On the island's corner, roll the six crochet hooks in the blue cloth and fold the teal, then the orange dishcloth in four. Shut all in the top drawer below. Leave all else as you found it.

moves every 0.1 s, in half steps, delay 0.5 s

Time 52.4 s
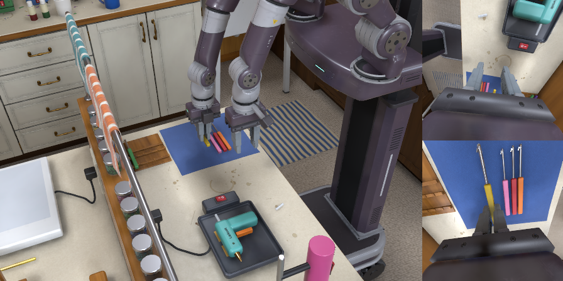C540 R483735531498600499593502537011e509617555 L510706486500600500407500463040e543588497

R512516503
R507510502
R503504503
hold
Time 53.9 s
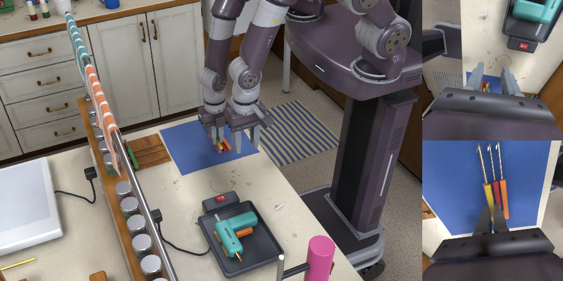C540 R491740533500600500593500538011e511619553 L510706486500600500407500463040e543588497

R501504502
R501504502
R501498502
hold
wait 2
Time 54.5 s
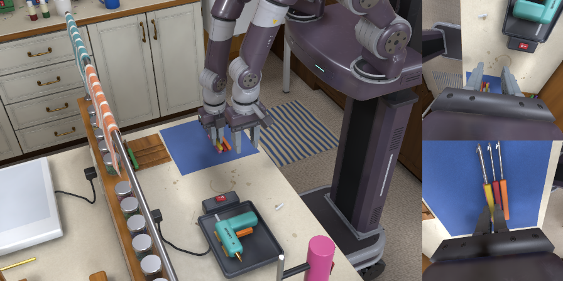C540 R491741533500600500593500538011e511620552 L510706486500600500407500463040e543588497

hold
hold
R501498502500500500510
R501498502500500500507
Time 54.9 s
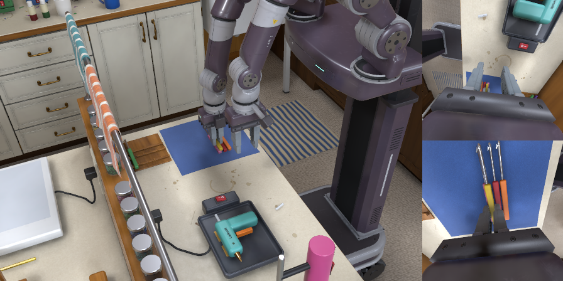C540 R491741533500600500593500538011e511620553 L510706486500600500407500463040e543589497

hold
hold
hold
hold
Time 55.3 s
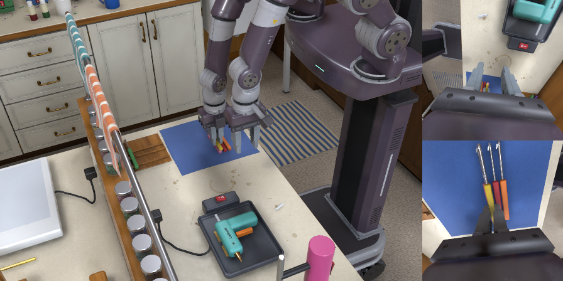C540 R491741533500600500593500538013e511620553 L510706486500600500407500463040e543588497

R501488502
R501478502
R501472502
R500470500
R485464497498500504500
R467460493498500507500
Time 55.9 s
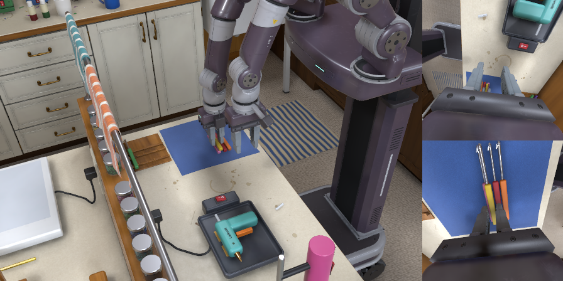C540 R491741533500600500593500538018e511619553 L510706486500600500407500463040e543588497

R444458488498502510500
R428456484498500510500
R419462483496500508500
R418470481496500508500
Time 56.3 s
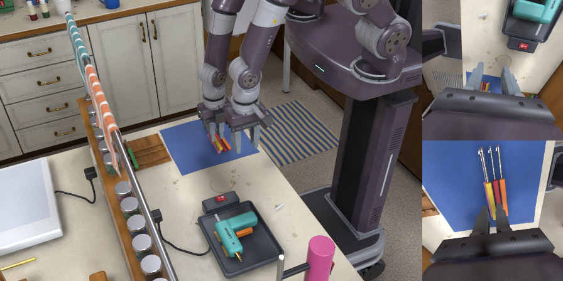C540 R491735533500600500593500538018e512614554 L510706486500600500407500463040e543588497

R423478480496500511500
R427484482496500514500
R431488484496500514500
R431490484494500512500
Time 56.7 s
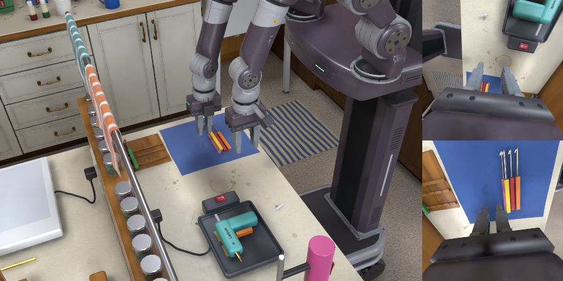C540 R478726530494600497593507537018e510611557 L510706486500600500407500463040e543588497

R428490481494500512500
R428492481494500512500
R427492482494500512500
R425494480496500514500
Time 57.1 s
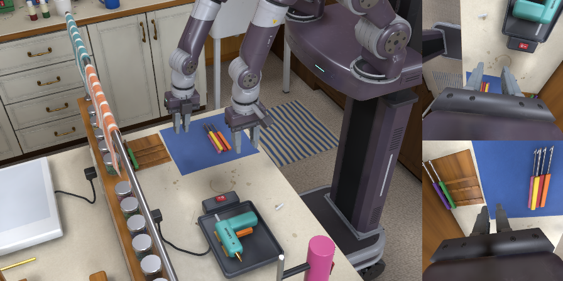C540 R461722525486599494592515537018e506615558 L510706486500600500407500463040e543588497

R424496479496500514500
R431496481494500512500
R458496490496500508500
R486498496
